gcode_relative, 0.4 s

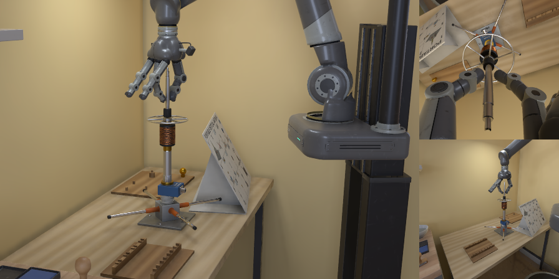R 532 -95 404, 0 -1 -100, 72 70 0, 16, tips 0 -21 176, 30 125 157, 0 19 178, -30 125 157. Base. Camera 543 1617 656, -8 -97 -22, -100 8 2

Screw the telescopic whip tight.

G91 G1 X-0.1 Y0.2 Z0.0 A0.4 B0.2 C18.2 S7.6
M100 (thumb) 0.0 0.5 -0.3
M100 (middle) 0.0 -5.6 0.6
